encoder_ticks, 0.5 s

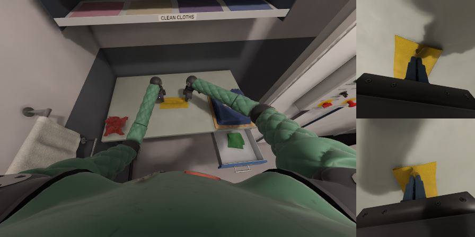R joints 49 25 -69 76 59 -75 -47, 831 -75 847, 1 14 -99, -100 -4 -2, 3. L joints 24 5 -15 80 18 -98 -72, 823 133 848, 3 -14 -99, 100 4 2, 2. Torso joints 920. Base. Head 0 58. Camera 135 -1 1664, 52 0 -85, 0 -100 0
2608,2335,1258,2916,2723,1189,1518,3,2325,2100,1879,2954,2250,931,1224,2,920,0,0,2048,2047,2708

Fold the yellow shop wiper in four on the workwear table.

2598,2328,1250,2902,2727,1178,1516,0,2319,2102,1873,2936,2250,923,1226,0,920,0,0,2048,2046,2707
